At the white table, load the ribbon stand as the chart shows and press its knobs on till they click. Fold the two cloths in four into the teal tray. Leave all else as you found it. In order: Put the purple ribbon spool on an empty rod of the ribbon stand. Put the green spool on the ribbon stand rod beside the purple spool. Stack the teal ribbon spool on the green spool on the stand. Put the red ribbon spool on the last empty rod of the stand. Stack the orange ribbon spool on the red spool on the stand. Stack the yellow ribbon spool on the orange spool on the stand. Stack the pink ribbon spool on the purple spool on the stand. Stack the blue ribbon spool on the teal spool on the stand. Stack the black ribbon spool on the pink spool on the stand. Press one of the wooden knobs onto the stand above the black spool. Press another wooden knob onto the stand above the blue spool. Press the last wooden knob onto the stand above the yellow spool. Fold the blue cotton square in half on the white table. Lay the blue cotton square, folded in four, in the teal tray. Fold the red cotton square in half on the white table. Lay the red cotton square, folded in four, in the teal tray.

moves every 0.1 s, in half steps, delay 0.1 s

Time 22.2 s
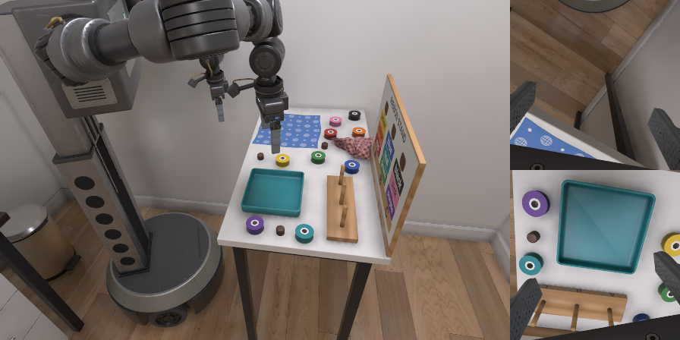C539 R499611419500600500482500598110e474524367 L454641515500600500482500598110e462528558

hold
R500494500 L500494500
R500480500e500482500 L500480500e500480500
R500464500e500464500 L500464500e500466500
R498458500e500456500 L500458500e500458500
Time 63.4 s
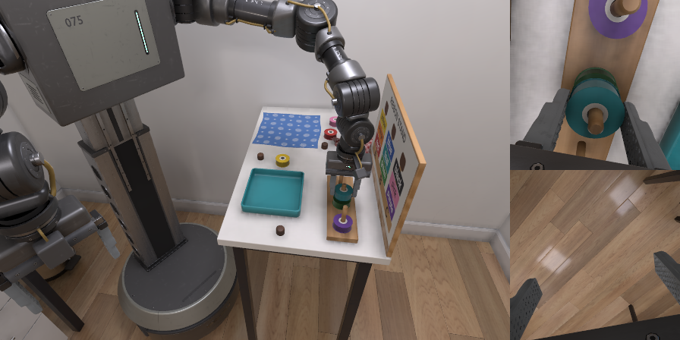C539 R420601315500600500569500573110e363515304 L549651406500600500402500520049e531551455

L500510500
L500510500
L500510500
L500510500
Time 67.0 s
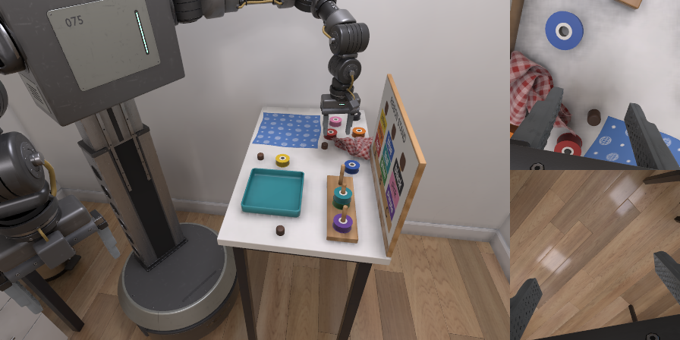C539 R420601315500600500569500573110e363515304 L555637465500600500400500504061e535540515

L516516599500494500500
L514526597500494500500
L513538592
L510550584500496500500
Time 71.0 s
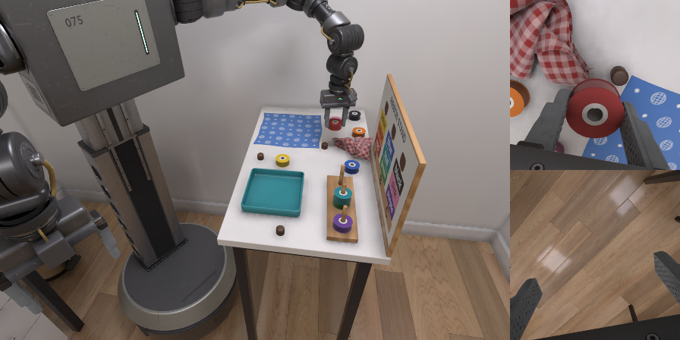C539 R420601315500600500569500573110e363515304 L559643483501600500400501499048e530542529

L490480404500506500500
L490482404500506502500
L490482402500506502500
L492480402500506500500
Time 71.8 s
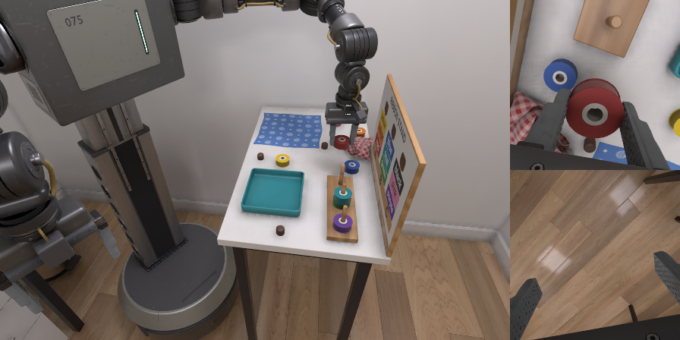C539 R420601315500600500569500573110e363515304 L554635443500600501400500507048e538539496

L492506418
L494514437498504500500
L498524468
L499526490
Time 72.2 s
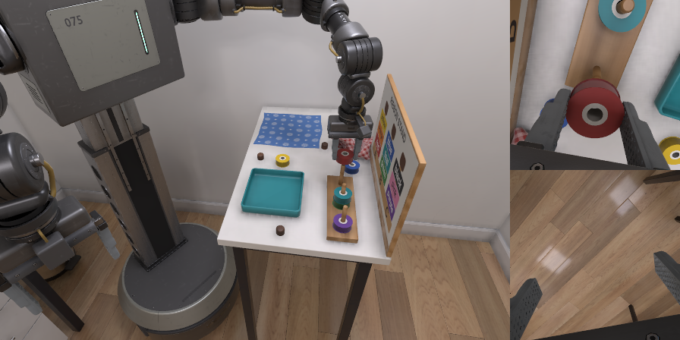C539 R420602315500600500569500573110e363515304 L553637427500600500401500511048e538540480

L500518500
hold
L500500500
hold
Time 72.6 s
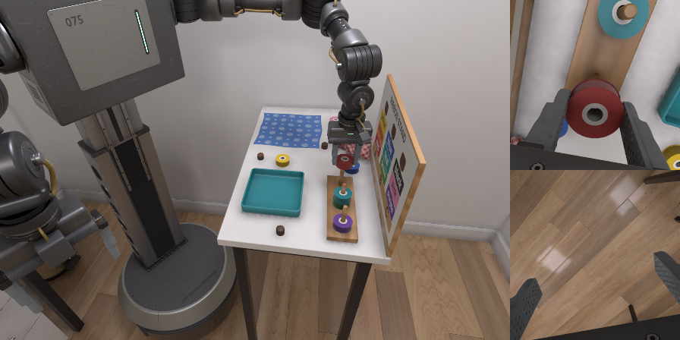C539 R420601315500600500569500573110e363515304 L553640427500600500401500511048e537543478

hold
hold
hold
L500504502
L498508502502500500500
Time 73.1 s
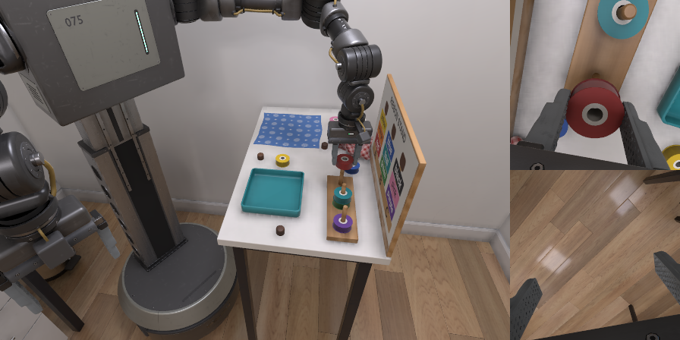C539 R420601315500600500569500573110e363515304 L553640427500600500401500511048e537543478

L498512500
L500512500
L502512500
L500510500
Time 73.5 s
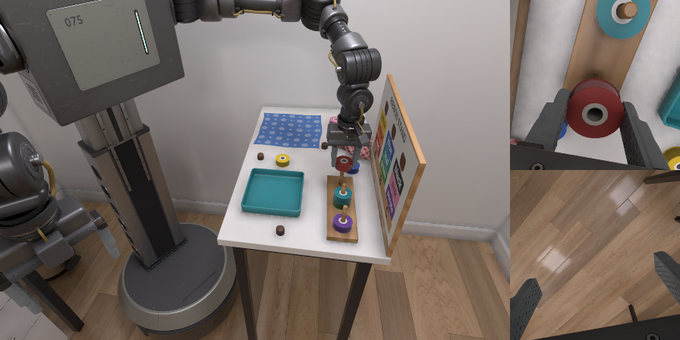C539 R420601315500600500569500573110e363515304 L553642427500600501401500511048e537544477

L500512502
L500512502
L500512500
L500496500
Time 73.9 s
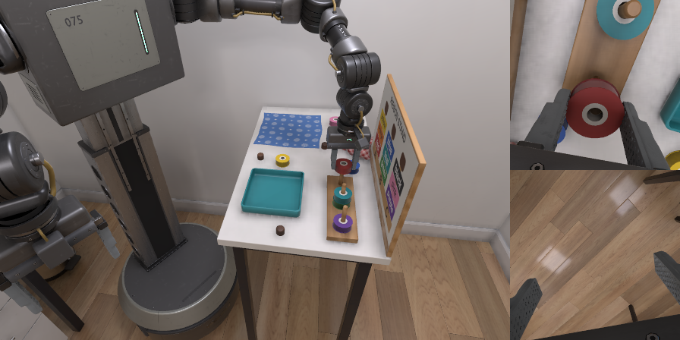C539 R420601315500600500569500573110e363515304 L553645427500600501401500511048e537546477

hold
hold
hold
hold
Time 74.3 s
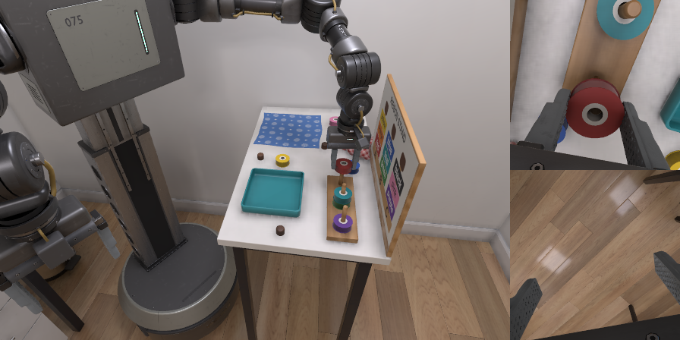C539 R420601315500600500569500573110e363515304 L553644427500600501401500511048e537545477

hold
L500502500
L500506500498500500500
L500510500
L500510500
L500510498
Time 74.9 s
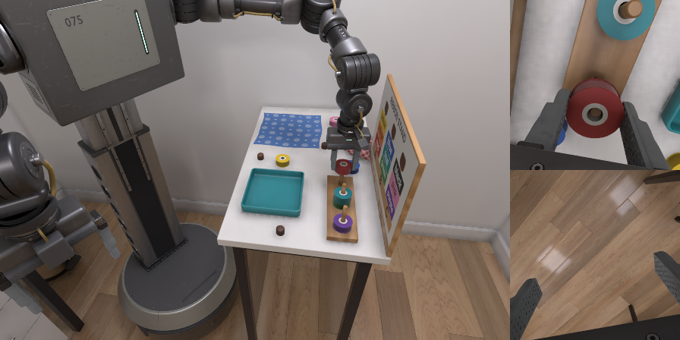C539 R420601315500600500569500573110e363515304 L553645427500600500401500511048e537546478

L498512500
L498512500
L500512500
L502510500
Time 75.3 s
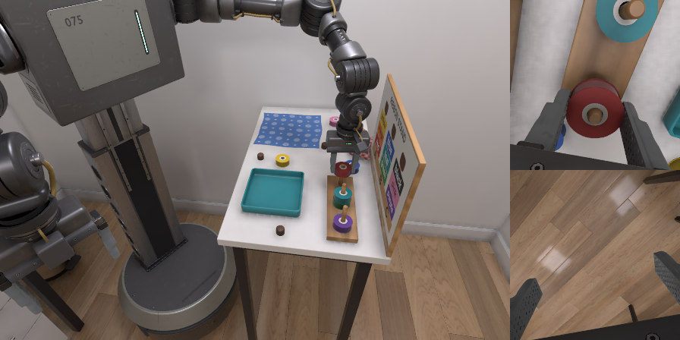C539 R420601315500600500569500573110e363515304 L553648427500600500401500511048e537548477

L500510500
L500510500
L500512500
L500512500
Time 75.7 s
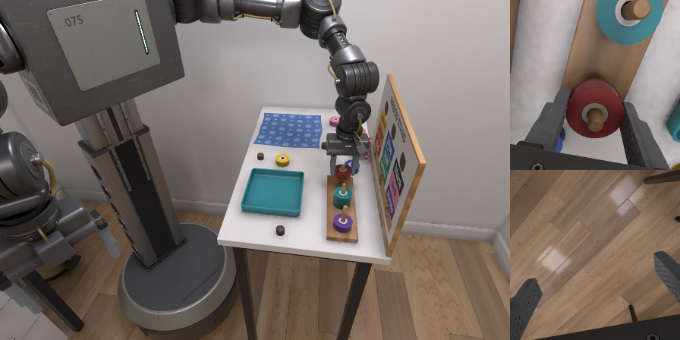C539 R420601315500600500569500573110e363515304 L553650426500600500401500511048e536549476

L500510502
L500510502
L500510500
L498512500
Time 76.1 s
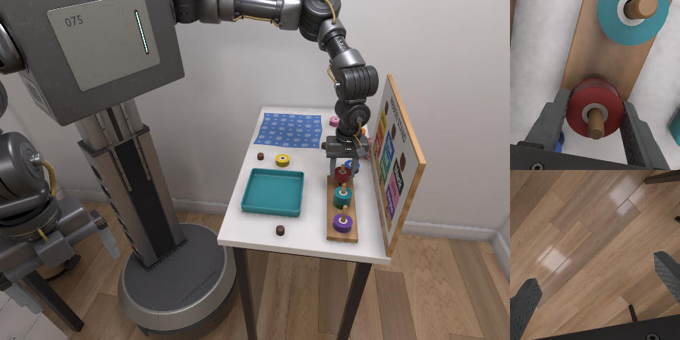C539 R420601315500600500569500573110e363515304 L553652427500600500401500511048e536551476

L498512500
L500512500
L500510500
L500510500
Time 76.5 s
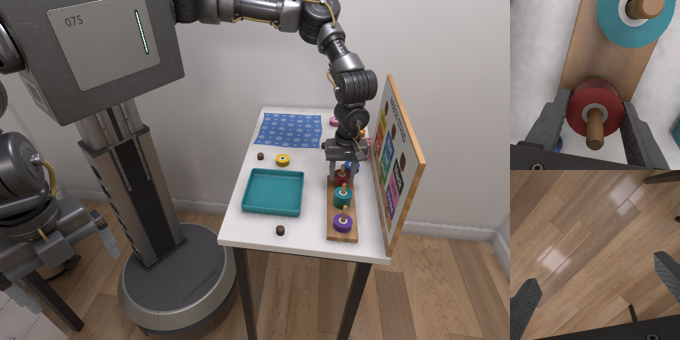C539 R420601315500600500569500573110e363515304 L553655427500600500401500511048e536552475

L500510500
L500512500
L500512500
L500510500
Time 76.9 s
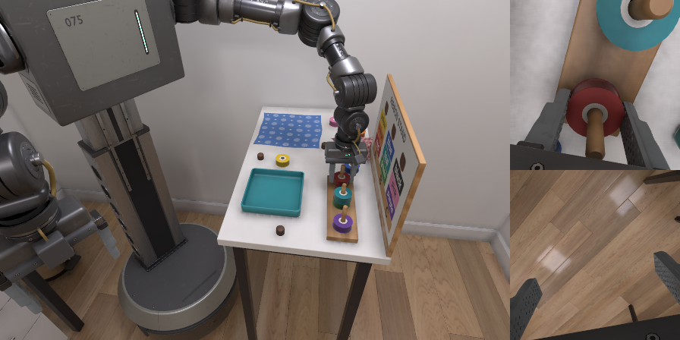C539 R420601315500600500569500573110e363515304 L553657427500600500401500511048e535554474

L500510500
L500508500
hold
L500500500
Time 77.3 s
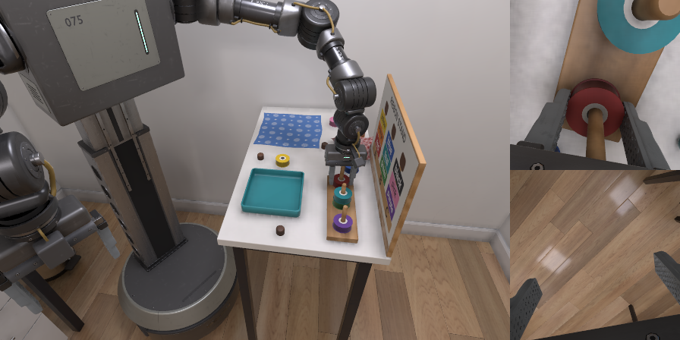C539 R420601315500600500569500573110e363515304 L553659426500600500401500511048e535555474

hold
hold
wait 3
L500500500500500500516
hold
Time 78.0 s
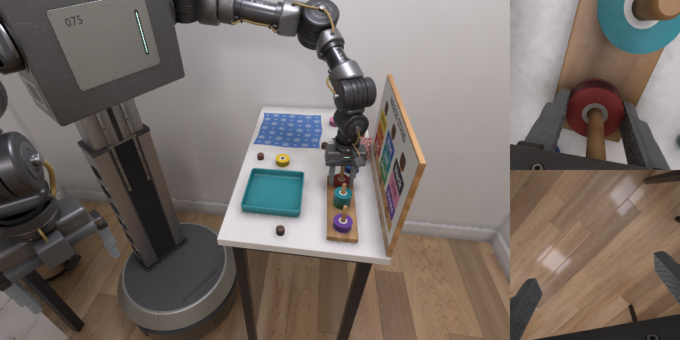C539 R420601315500600500569500573110e363515304 L553659426500600500401500511048e535555474

hold
hold
hold
hold
L500486502
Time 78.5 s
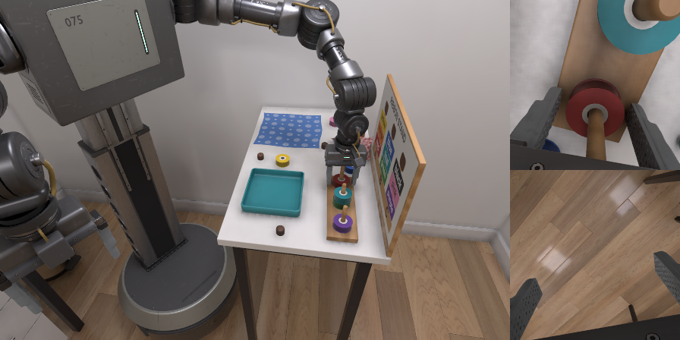C539 R420601315500600500569500573110e363515304 L553659426500600500401500511064e535555474

L500470502
L500452500
L500436500
L500418500
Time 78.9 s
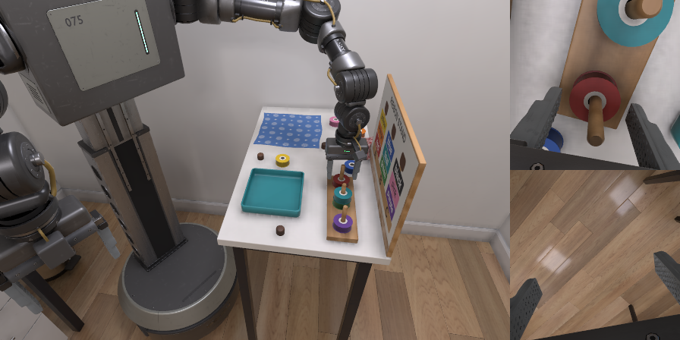C539 R420601315500600500569500573110e363515304 L553652427500600500401500511064e536552476

L501408506
L504422531
L506448561500498502500
L509478586
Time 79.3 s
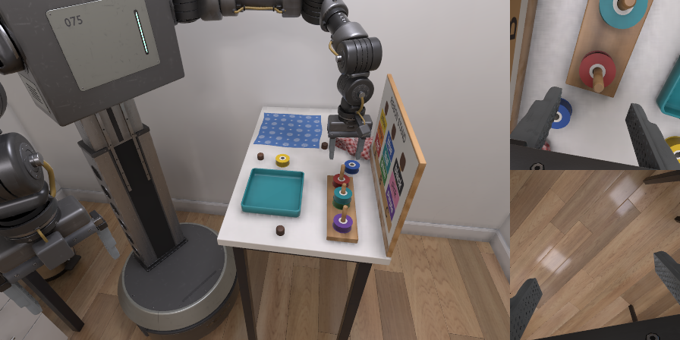C539 R420602315500600500569500573110e363515304 L553635431500600500401500511064e538541482

L512496598500496500500
L514508600502496500500
L516508599502496500500
L520510595500494500500
